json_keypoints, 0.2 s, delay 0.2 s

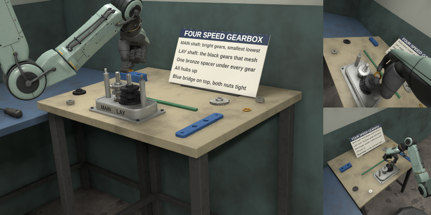R 516 -29 141, -7 13 -99, 86 50 0, 11, tips 22 35 129, 24 76 130, 8 54 75, -13 51 68. Base. Camera -426 -1104 494, 67 67 -32, 69 -72 -6
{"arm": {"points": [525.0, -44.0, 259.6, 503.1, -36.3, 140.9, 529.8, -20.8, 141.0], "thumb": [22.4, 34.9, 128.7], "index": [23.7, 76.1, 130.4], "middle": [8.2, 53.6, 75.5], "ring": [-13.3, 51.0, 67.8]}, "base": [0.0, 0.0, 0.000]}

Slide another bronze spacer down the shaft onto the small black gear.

{"arm": {"points": [524.4, -43.6, 239.3, 507.2, -33.1, 120.6, 524.4, -23.0, 120.6], "thumb": [22.4, 38.2, 127.1], "index": [23.8, 72.0, 128.9], "middle": [8.2, 53.7, 75.4], "ring": [-13.3, 50.3, 68.4]}, "base": [-0.1, 0.0, 0.000]}
